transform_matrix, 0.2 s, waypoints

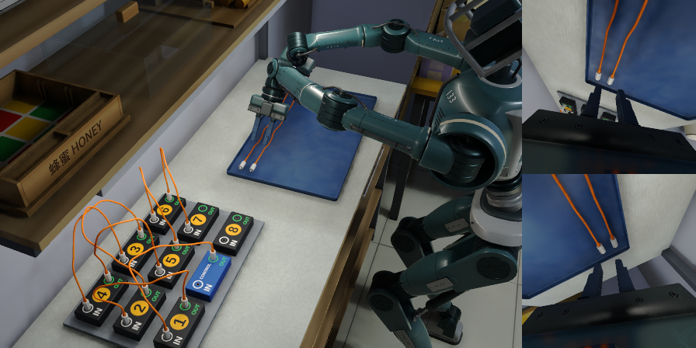R 662 -230 907, 18 -51 -84, 98 -1 22, 24. L 611 155 906, 6 50 -86, -97 -16 -16, 27. Base. Camera 8 1304 1882, 35 -67 -65, -89 -46 0
right matrix: 0.122 0.975 0.184 0.662 0.857 -0.010 -0.515 -0.230 -0.500 0.221 -0.837 0.907; gripper: 0.024
left matrix: 0.214 -0.975 0.059 0.611 -0.849 -0.156 0.504 0.155 -0.482 -0.158 -0.862 0.906; gripper: 0.027
base: 0.000 0.000 0.000

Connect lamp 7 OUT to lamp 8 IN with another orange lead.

right matrix: 0.010 0.982 0.191 0.660 0.795 0.108 -0.596 -0.235 -0.606 0.158 -0.780 0.899
left matrix: 0.127 -0.991 0.053 0.610 -0.797 -0.070 0.599 0.170 -0.590 -0.118 -0.799 0.899; gripper: 0.028
